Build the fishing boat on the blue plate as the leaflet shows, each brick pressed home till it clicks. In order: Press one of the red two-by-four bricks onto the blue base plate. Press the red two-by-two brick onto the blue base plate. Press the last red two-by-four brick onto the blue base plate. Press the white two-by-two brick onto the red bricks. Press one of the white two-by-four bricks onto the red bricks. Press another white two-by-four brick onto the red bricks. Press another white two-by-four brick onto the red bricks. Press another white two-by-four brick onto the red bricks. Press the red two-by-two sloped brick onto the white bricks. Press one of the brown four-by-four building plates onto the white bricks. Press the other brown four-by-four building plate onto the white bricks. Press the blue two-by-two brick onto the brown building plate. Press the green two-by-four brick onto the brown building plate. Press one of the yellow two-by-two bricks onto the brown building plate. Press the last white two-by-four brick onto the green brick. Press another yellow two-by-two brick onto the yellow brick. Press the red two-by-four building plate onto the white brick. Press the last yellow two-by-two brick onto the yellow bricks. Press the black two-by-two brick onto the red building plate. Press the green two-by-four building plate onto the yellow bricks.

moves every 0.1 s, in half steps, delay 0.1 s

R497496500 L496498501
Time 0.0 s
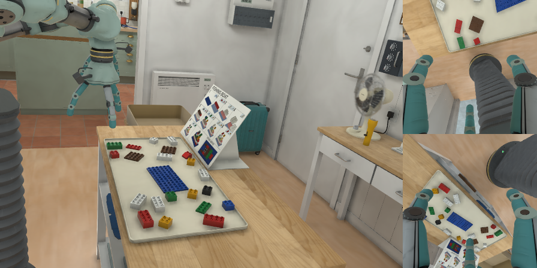C520 R438578486500600500440500580142t500418647i571541647m429541647e400504428 L413575591500600500560500420142t500582647i571459647m429459647e348529617

L489500512500498500500
L480506529500494500500
R496498501 L463512553500486500500
L450520574500480500500
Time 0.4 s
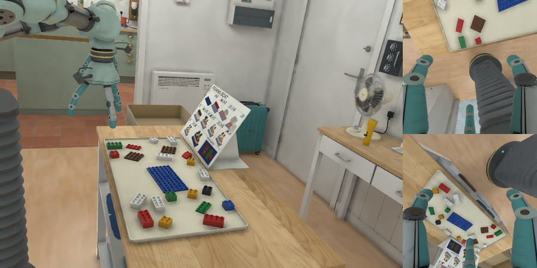C520 R438578486500600500440500580142t500418647i571541647m429541647e400504428 L412576594500600500561500421142t500582647i571459647m429459647e347530618

L435524591500476500500
L421528603500474500500
L411530606500472500500
L404530607500470500500
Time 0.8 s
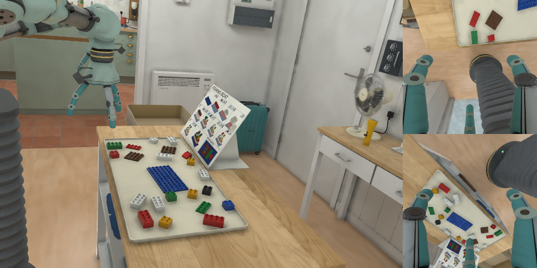C520 R438578487500600500440500580142t500418647i571541647m429541647e400504428 L400581611500600500573500432142t500582647i571459647m429459647e333534633

L400530602500470500500e400536571
L396530597500470500500
L392530593500470500500
L387530589500470500500
